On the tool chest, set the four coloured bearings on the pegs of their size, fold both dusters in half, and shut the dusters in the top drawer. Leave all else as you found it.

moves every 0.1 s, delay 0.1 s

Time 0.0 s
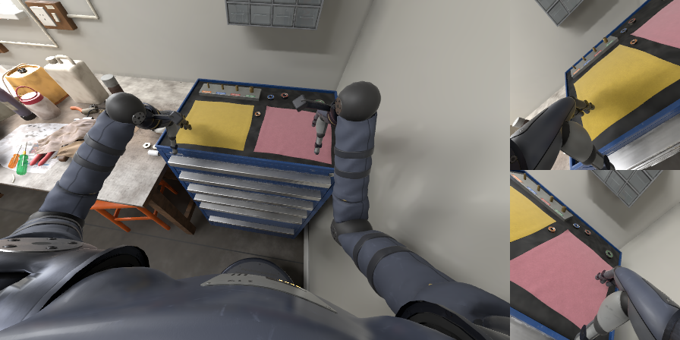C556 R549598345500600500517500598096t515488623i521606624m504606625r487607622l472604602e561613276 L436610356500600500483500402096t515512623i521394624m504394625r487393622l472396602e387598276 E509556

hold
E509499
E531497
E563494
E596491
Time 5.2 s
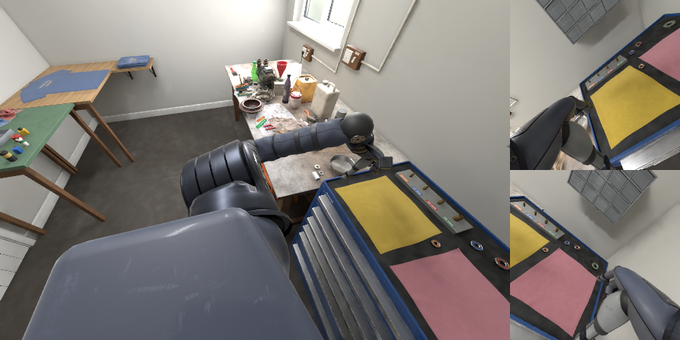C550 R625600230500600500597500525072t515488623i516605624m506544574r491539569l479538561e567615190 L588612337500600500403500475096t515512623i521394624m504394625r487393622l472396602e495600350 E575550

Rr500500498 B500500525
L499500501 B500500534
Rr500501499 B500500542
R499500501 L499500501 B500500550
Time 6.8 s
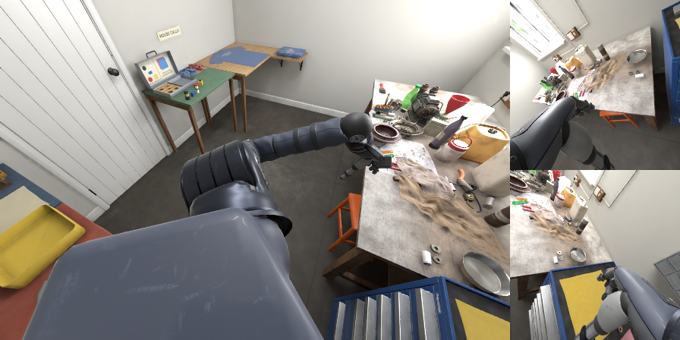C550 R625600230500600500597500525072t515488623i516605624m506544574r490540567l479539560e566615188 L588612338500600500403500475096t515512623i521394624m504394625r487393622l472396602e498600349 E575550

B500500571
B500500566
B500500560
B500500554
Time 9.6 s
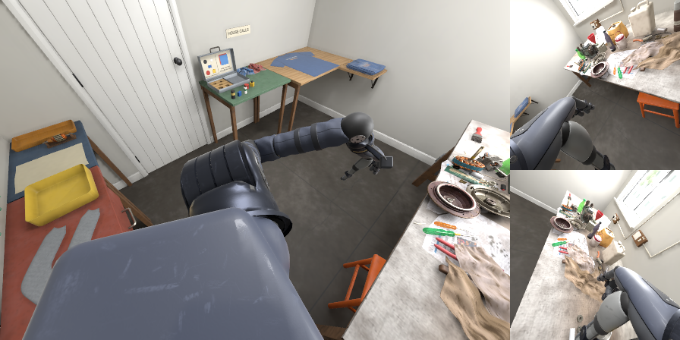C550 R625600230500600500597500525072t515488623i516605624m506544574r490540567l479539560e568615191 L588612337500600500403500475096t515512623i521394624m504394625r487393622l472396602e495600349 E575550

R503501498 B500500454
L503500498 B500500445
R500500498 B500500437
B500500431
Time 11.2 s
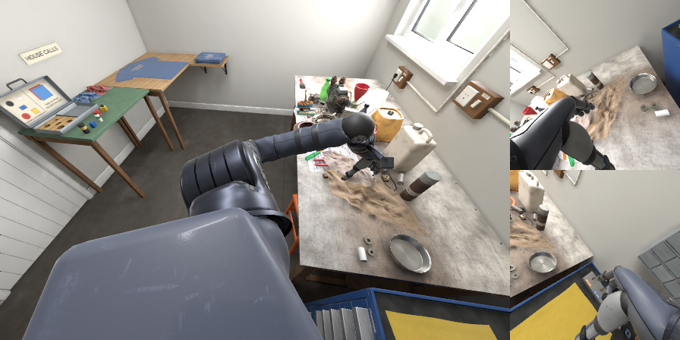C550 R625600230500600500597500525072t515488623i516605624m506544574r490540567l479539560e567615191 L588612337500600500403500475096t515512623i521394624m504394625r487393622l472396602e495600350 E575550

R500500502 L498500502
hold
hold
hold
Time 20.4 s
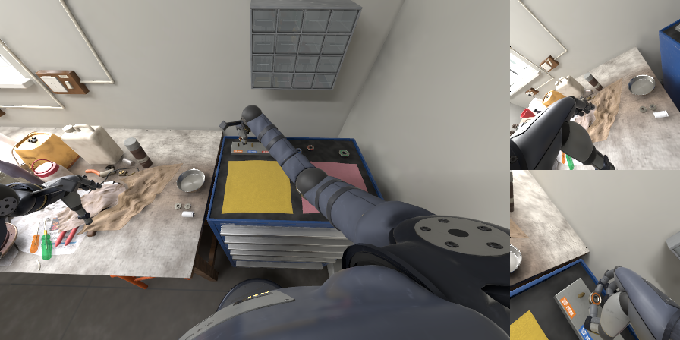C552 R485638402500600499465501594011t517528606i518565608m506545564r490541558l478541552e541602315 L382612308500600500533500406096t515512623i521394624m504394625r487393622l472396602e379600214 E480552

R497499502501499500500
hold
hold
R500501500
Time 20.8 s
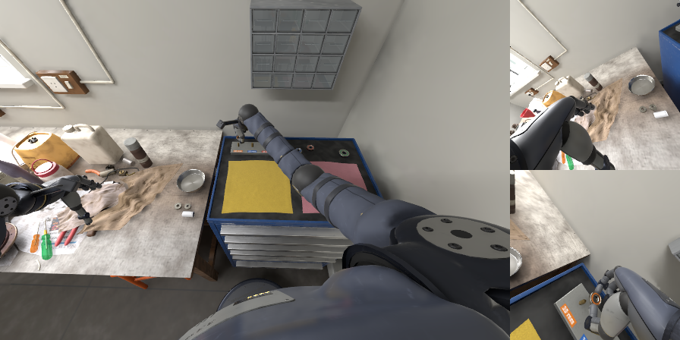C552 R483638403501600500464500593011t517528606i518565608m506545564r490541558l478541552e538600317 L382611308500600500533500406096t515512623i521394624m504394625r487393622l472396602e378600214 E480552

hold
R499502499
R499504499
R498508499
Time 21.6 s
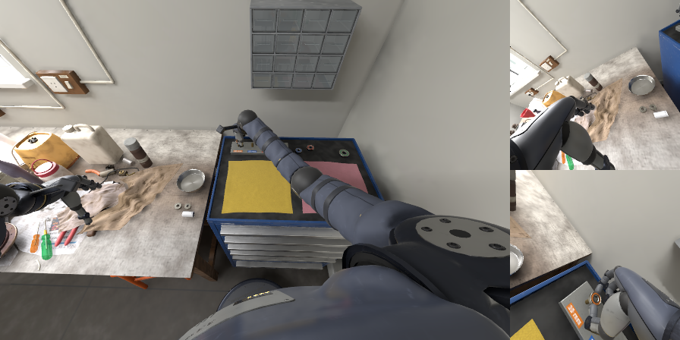C552 R482644403500600500464500593011t517528606i518565608m506545564r490541558l478541552e538601315 L382611308500600500533500406096t515512623i521394624m504394625r487393622l472396602e378600214 E480552

R500513500
R500511499
R500508500
R500505500
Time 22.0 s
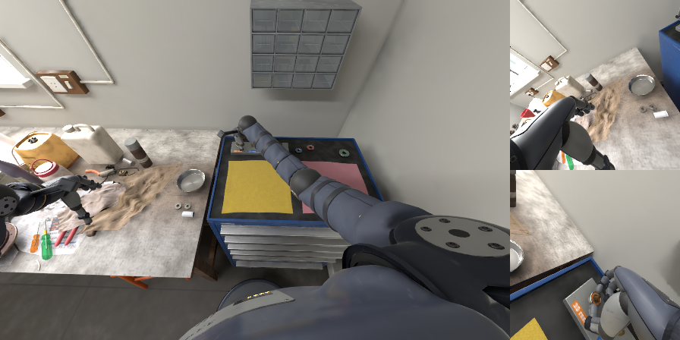C552 R482649403500600500464500593011t517529606i518565608m506545564r490541558l478541552e537602315 L382611308500600500533500406096t515512623i521394624m504394625r487393622l472396602e378600214 E480552

hold
hold
Rt500501499i500498499
R501499500t500499500i500499500
R501495500t500498500i500501500
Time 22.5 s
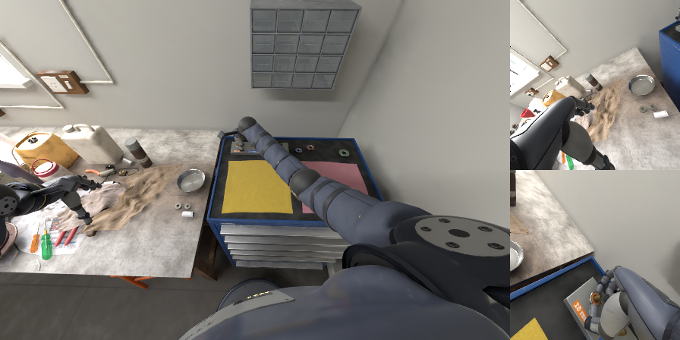C552 R481650403500600500464500593011t517528606i518565607m506545564r490541558l478541552e537602314 L382611308500600500533500406096t515512623i521394624m504394625r487393622l472396602e378600214 E480552

R501489500t500497501i500503500
R504479500t499496501i499504500
R509473499500501501500t499492501i499508500m500499502r500500502l500500502
R523479498500503500500t499492500i499509500m500499505l500499504
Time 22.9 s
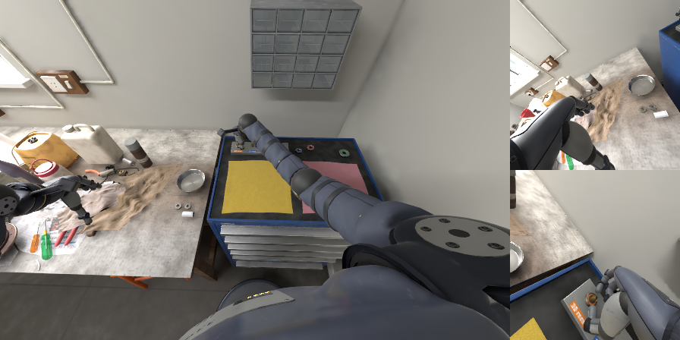C552 R482645403500600500464500593016t517525607i517568608m506545564r490541558l478541552e538602315 L382612308500600500533500406096t515512623i521394624m504394625r487393622l472396602e379600214 E480552

R537489497499505500500t499494500m500499507r500499506
R547496497499506500500t499498499m500500506l500500503
R552499497500506500500t500499499m500500505r500499505l501499503
R554501496500507500500r500500502l501499503
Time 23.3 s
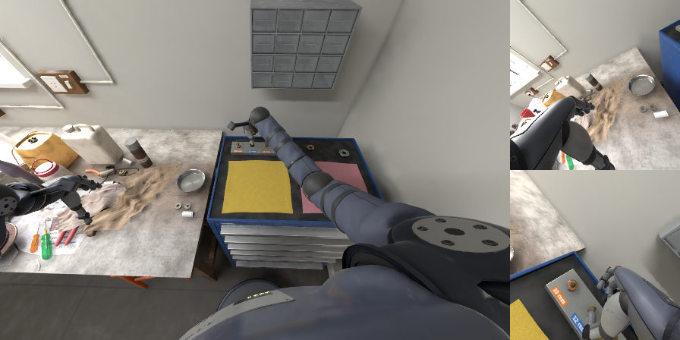C552 R496639401500600500470500595027t516517607i516576608m506543571r490540563l478540556e548605313 L382611308500600500533500406096t515512623i521394624m504394625r487393622l472396602e379600214 E480552

R554501495499507500500m500500502r500500502
R553501496499507500500
R553501496500507500500
R553502496500506500500
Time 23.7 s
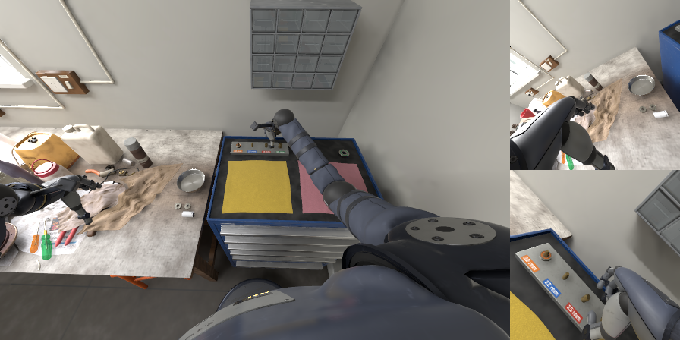C552 R520639399500600500480500598028t516517606i516577608m506543574r490540566l479539559e563609308 L382611308500600500533500406096t515512623i521394624m504394625r487393622l472396602e378600214 E480552

R553502496500506500500
R553501496500507500500e532498489
R549501496500506499500
R538500497499505499500
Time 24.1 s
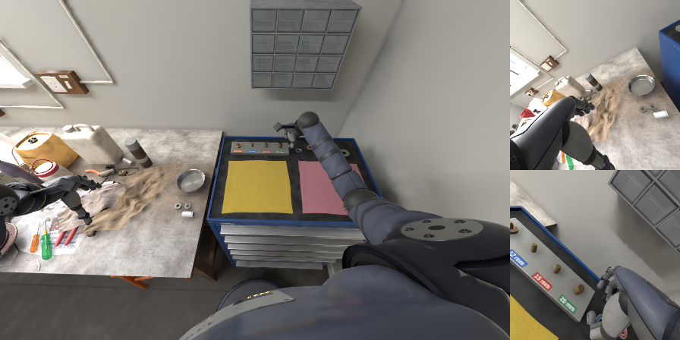C552 R543640397499600500490499600028t516517606i516577608m506543574r490540566l479539559e577610302 L382611308500600500533500406096t515512623i521394624m504394625r487393622l472396602e378600214 E480552

R525500498499503500500
R512500499500502500500
hold
R500500500
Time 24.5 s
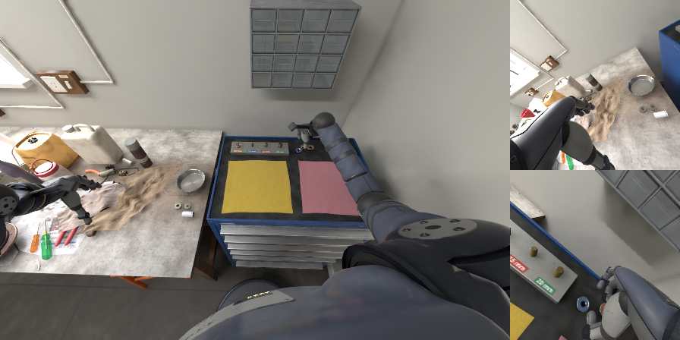C552 R555640396500600500496500600028t516517606i516577608m506543574r490540566l479539559e584609299 L382611308500600500533500406096t515512623i521394624m504394625r487393622l472396602e378600214 E480552

hold
R500501500
R500506500
R500512500
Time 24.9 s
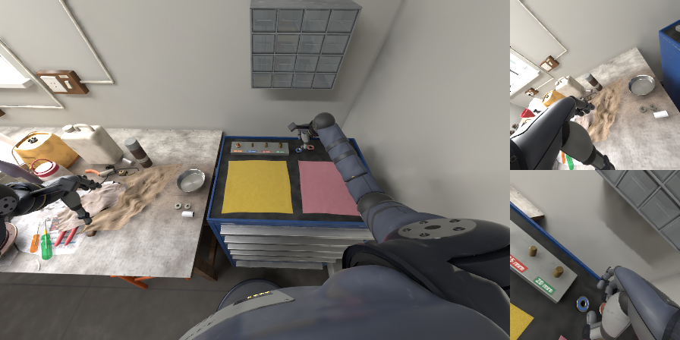C552 R555640396500600500496500600028t516517606i516577608m506543574r490540566l479539559e584609299 L382611308500600500533500406096t515512623i521394624m504394625r487393622l472396602e378600214 E480552

R500518500
R500523500
R500523500
R500520500
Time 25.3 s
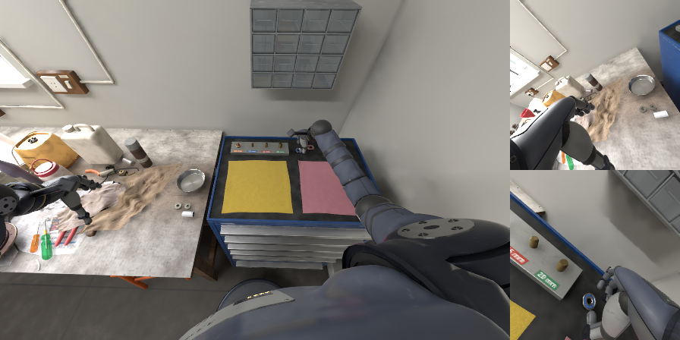C552 R555649396500600500496500600028t516517606i516577608m506543574r490540566l479539559e583611297 L382611308500600500533500406096t515512623i521394624m504394625r487393622l472396602e378599214 E480552

R501513500
R501508500
R500503500
hold
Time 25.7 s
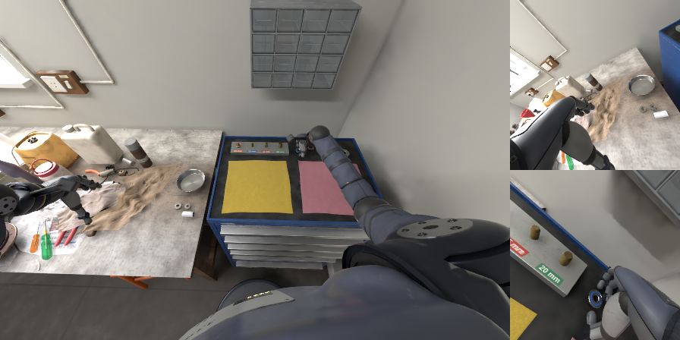C552 R555654397500600500496500600028t516517606i516576607m506543574r490540566l479539559e582612296 L382611308500600500533500406096t515512623i521394624m504394625r487393622l472396602e378599214 E480552

hold
hold
Rt500505500i500495500
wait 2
Rt501502500i501495501
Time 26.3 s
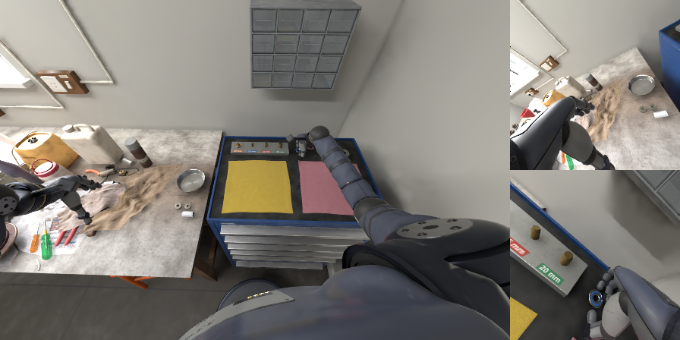C552 R555654396500600500496500600023t516521606i517573607m506543574r490540566l479539559e582612296 L382611308500600500533500406096t515512623i521394624m504394625r487393622l472396602e378600214 E480552

R500501500
Ri500496501
Rt499496500i500495500
Rt499496500i500495500
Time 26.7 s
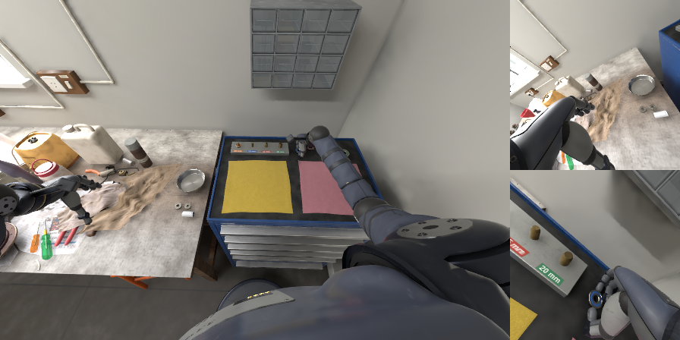C552 R555654397500600500496500600019t517523606i517569608m506543574r490540566l479539559e582612296 L382611308500600500533500406096t515512623i521394624m504394625r487393622l472396602e378600214 E480552

Ri501495500
Ri501495500
hold
Rt501502500i500499500
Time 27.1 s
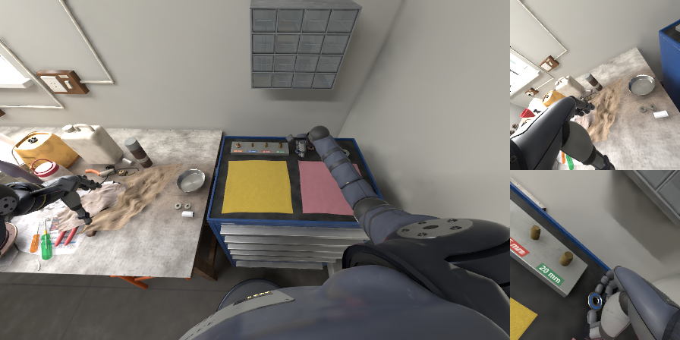C552 R555654397500600500496500600020t516519606i518564607m506543574r490540566l479539559e582612296 L382611308500600500533500406096t515512623i521394624m504394625r487393622l472396602e378600214 E480552

Rt501505499i500498499m500500497r500500497l500500498
hold
Rt500505499i500496499m500500497r500500497l501500497
Rt499503499m500500497r500500497
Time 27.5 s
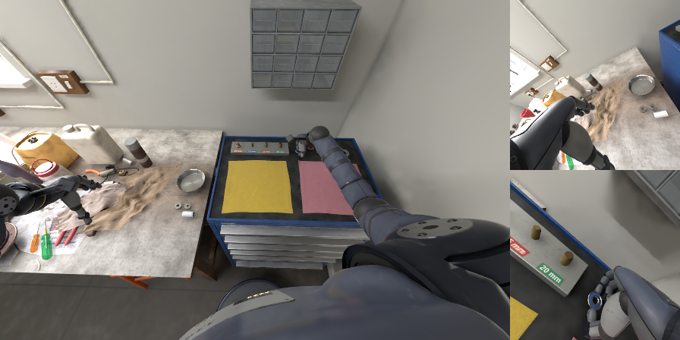C552 R555654396500600500496500600017t517521606i518563607m506544572r490540564l479539558e582612296 L382611308500600500533500406096t515512623i521394624m504394625r487393622l472396602e378600214 E480552

Rm500500497r500500497l501501498
Rm500500497r500500497l500500498
hold
R501500500m500500497r500501498l500500498
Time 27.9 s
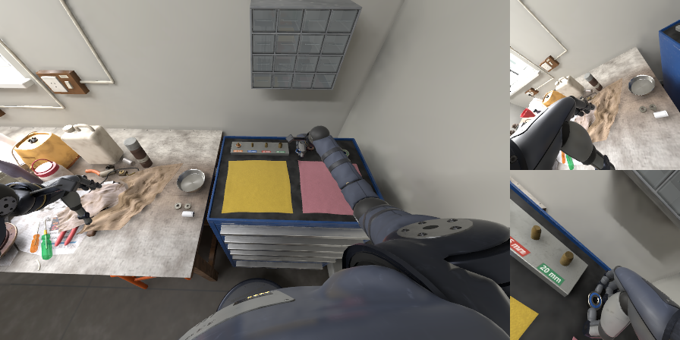C552 R555654397500600500496500600017t517522607i518564608m506544568r490540560l479540555e582612296 L382611308500600500533500406096t515512623i521394624m504394625r487393622l472396602e378600214 E480552

R501498500
R500494501
R498487501i501495498m500501498r499501499l500501499
R493478501
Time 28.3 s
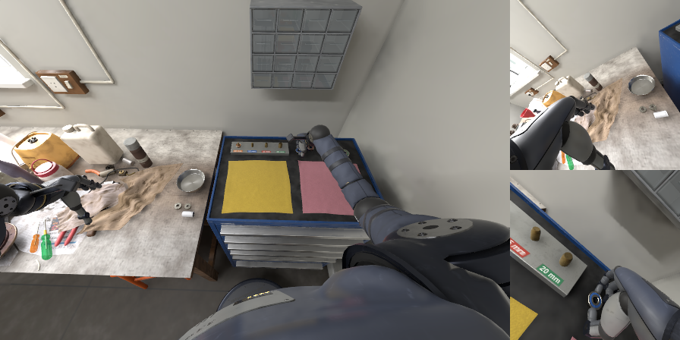C552 R555652396500600500496500600016t517522607i517564608m506544565r490541559l479540553e582612296 L382611308500600500533500406096t515512623i521394624m504394625r487393622l472396602e378599214 E480552

R486471501500499500500
R475471502500498500500
R463477504500496500500
R454487505499495500500
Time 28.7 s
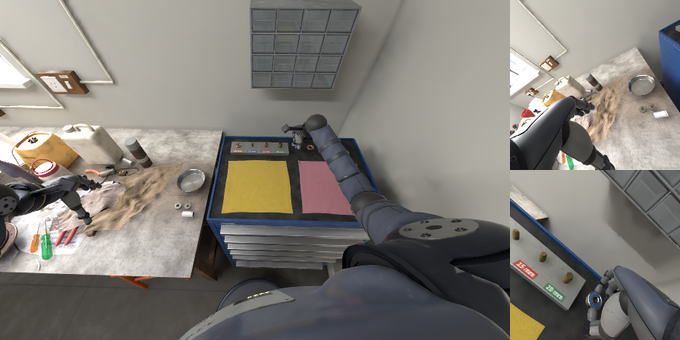C552 R547641397500600500494500600017t517523607i518564608m506545564r490542558l478541552e580610300 L382611308500600500533500406096t515512623i521394624m504394625r487393622l472396602e378599214 E480552

R449494506499494500500
R447498505500493500500
R446499505500493500500
R447499505500493500500
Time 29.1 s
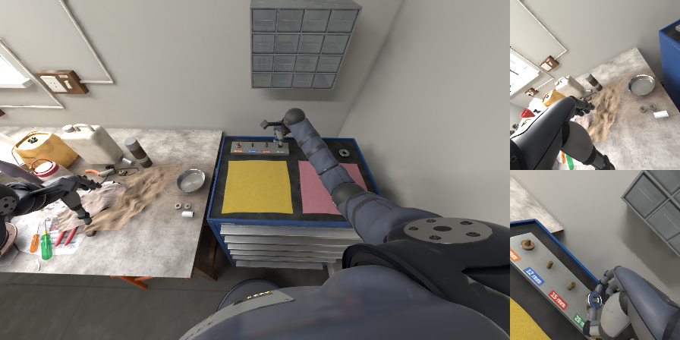C552 R525638400500600500484500599017t517523607i518564608m506545564r490542558l478541552e568609307 L382611308500600500533500406096t515512623i521394624m504394625r487393622l472396602e378599214 E480552

R448498505501493500500
R455499505501494500500
R467499503500495501500
R481499501
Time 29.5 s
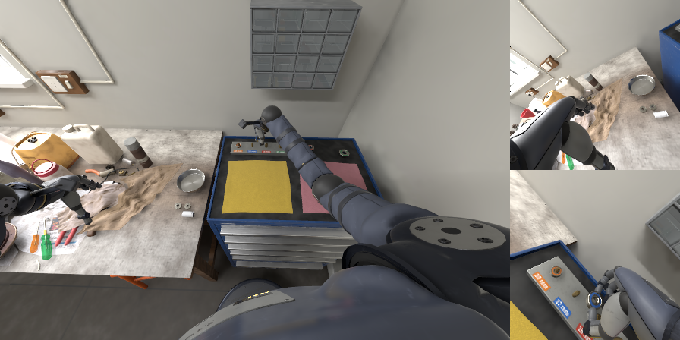C552 R504638402501600500475501597017t517523607i518564608m506545564r490542558l478541552e554606312 L382611308500600500533500406096t515512623i521394624m504394625r487393622l472396602e379599214 E480552

hold
hold
R501500500
hold
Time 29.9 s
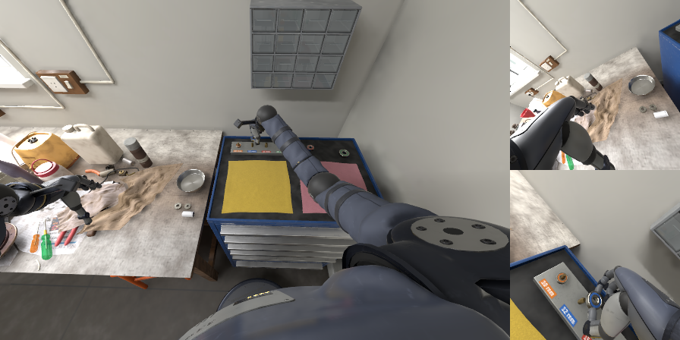C552 R501638402500600500473500596017t517523607i518564608m506545564r490542558l478541552e550605313 L382611308500600500533500406096t515512623i521394624m504394625r487393622l472396602e378599214 E480552

R499501501
R497504501
R496507501
R495511500
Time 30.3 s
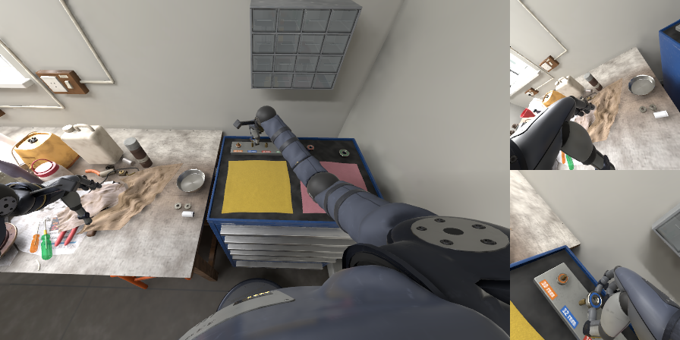C552 R500639403500600500474500596017t517523607i518564608m506545564r490542558l478541552e550605313 L382611308500600500533500406096t515512623i521394624m504394625r487393622l472396602e378599214 E480552

R496514500
R498516500
R499514500
R500514500
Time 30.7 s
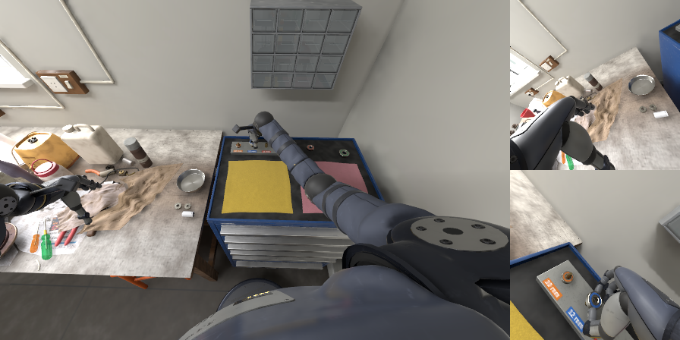C552 R498645403500600499474500596017t517522607i518564608m506545564r490542558l478541552e548606313 L382611308500600500533500406096t515512623i521394624m504394625r487393622l472396602e378599214 E480552

R500512500
R500508500
R500504500
hold
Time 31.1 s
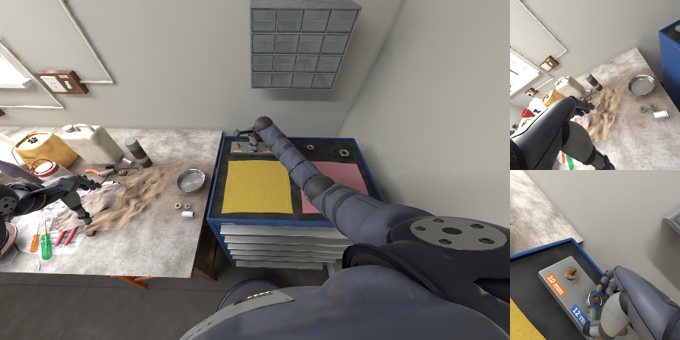C552 R498650403500600500474500596017t517522607i518564608m506545564r490542558l478541552e548607312 L382611308500600500533500406096t515512623i521394624m504394625r487393622l472396602e378600214 E480552

hold
Rt499501500i500497499
R500500500t500499500i500499500
R500496500t500498500i500502500
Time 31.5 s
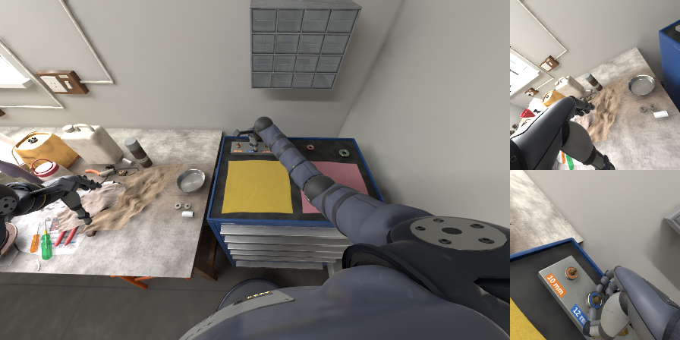C552 R498650403500600500474500596017t516522607i518564608m506545564r490542558l478541552e548607312 L382611308500600500533500406096t515512623i521394624m504394625r487393622l472396602e378600214 E480552

R501490500t500497500i500503500
R503480500t498496500i499504500
R508474500t499493502i499511499m500499503r500500502l500500502
R521478500500502500500t499495502i498511500m500499506r500500503l500500503
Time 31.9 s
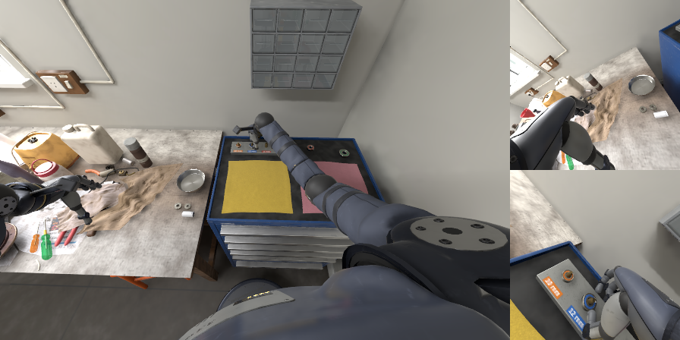C552 R499644403500600500474500596023t516518607i517568608m506545564r490542558l478541552e549606312 L382611308500600500533500406096t515512623i521394624m504394625r487393622l472396602e378599214 E480552

R534486499500503500500t500499500m500499507r500500504l500499503
R545495499500504500500i500503500m500500506r500500504l500500503
R551500499500505500500m500500504r500500502
R553501499500505500500t501500499m500500503r500500502l500500502
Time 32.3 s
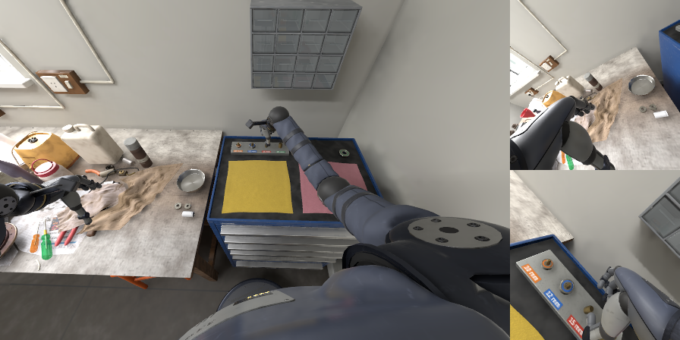C552 R515639402500600500479500598030t515516608i516578608m506543572r490541563l478540556e558607311 L382611308500600500533500406096t515512623i521394624m504394625r487393622l472396602e378599214 E480552

R552501499500504500500r500500502
R552501499499504500500e533498491
R552501499499505500500l501500501
R553501499500505500500r500499501
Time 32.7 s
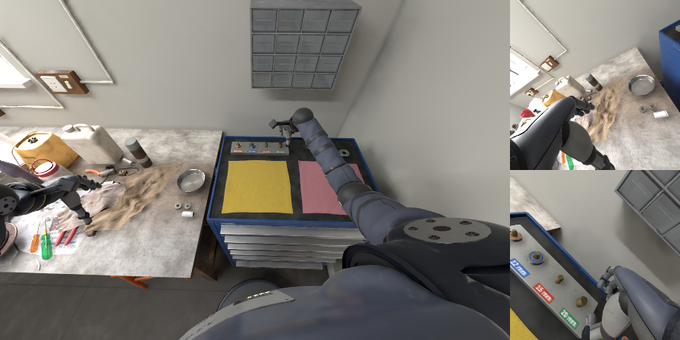C552 R538639402500600500485500599030t516516607i516578608m506543574r490541565l478540558e572608307 L382611308500600500533500406096t515512623i521394624m504394625r487393622l472396602e378600214 E480552

R552501498500505500500
R551501499500505500500l500499501
R548501499500504500500
R537501499500503499500
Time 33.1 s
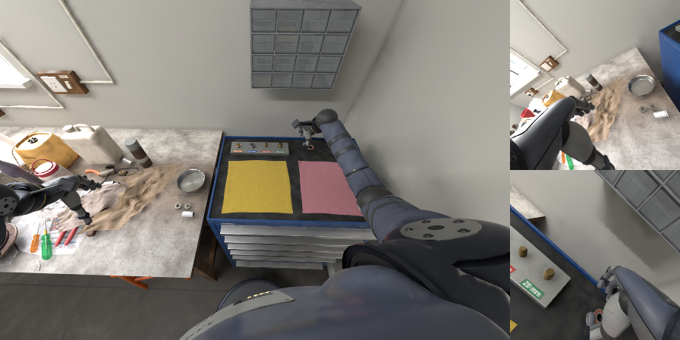C552 R560640401499600500493500600030t516516607i516578608m506543574r490540566l478540559e583607302 L382611308500600500533500406096t515512623i521394624m504394625r487393622l472396602e378600214 E480552

R525501499500503499500
R512500500l501500500
hold
hold
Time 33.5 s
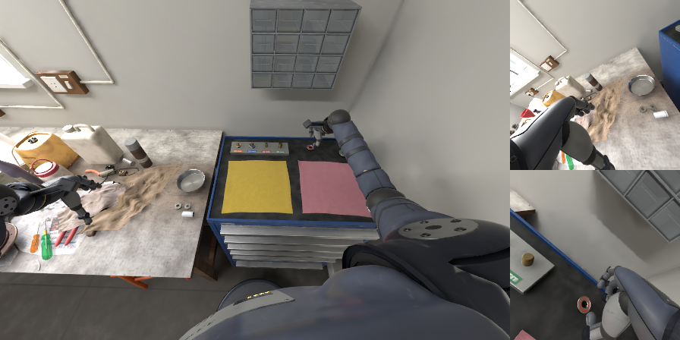C552 R569640401500600500496500600030t516516607i516578608m506543574r490540566l478539559e589605300 L382611308500600500533500406096t515512623i521394624m504394625r487393622l472396602e378600214 E480552

hold
R501506500
R501512500
R502519500
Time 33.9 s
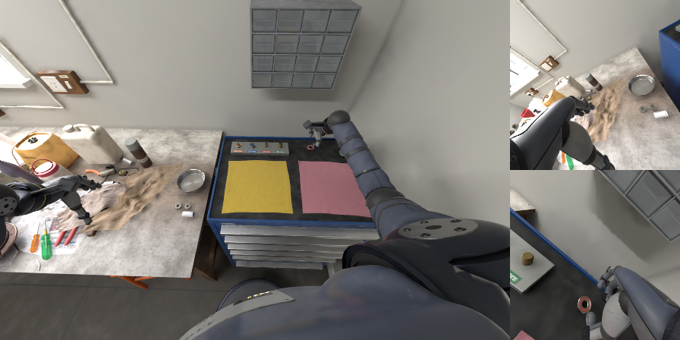C552 R570642401500600500496500600030t516516607i516578608m506543574r490540566l479539559e589606300 L382611308500600500533500406096t515512623i521394624m504394625r487393622l472396602e378600214 E480552

R502523500
R501523500
R500520500
R500514500
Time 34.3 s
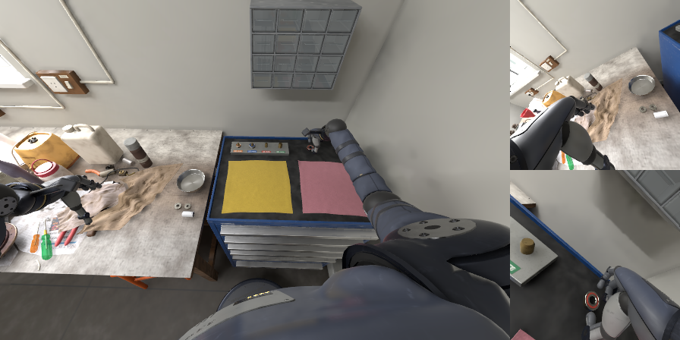C552 R570651401500600500496500600030t516516607i516578608m506543574r490540566l479539559e587607298 L382611308500600500533500406096t515512623i521394624m504394625r487393622l472396602e378600214 E480552

R501508500
R500503500
hold
Rt499500500
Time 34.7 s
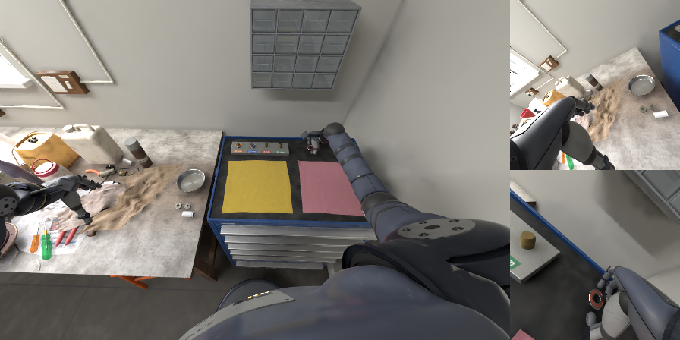C552 R570654401500600500496500600030t516516607i516578608m506543574r490540566l479539559e586608298 L382611308500600500533500406096t515512623i521394624m504394625r487393622l472396602e378600214 E480552

hold
Rt500503500i500496500
Rt500505499i500495500
Ri500495500
Rt501505500i501495500
Ri501495500
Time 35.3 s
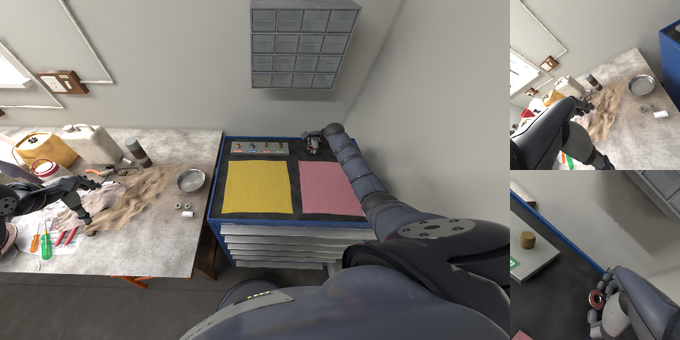C552 R570654401500600500496500600023t516520606i517573607m506543574r490540566l479539559e586608298 L382611308500600500533500406096t515512623i521394624m504394625r487393622l472396602e378600214 E480552

Ri501495500
Ri500496501
Rt500497500i499500500
Rt500500499i500498499m500500499r500500499l500500499
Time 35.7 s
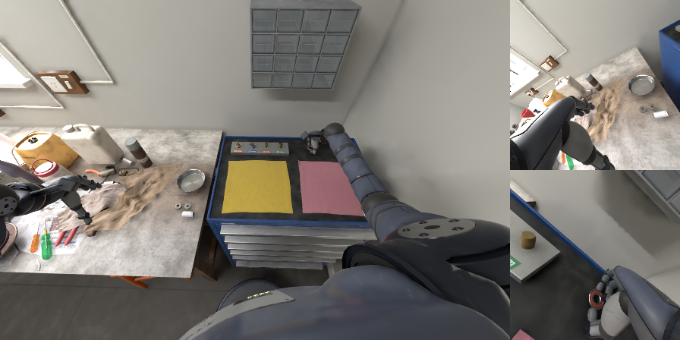C552 R570654401500600500496500600019t517522607i517569608m506543574r490540566l479539559e586608298 L382611308500600500533500406096t515512623i521394624m504394625r487393622l472396602e378600214 E480552

Rt500502499i500498499m500500497r500500497l500500497
Rt500504499i500496499
Rm500500497r500500497
Ri500495500m500500497r500500497l501501498
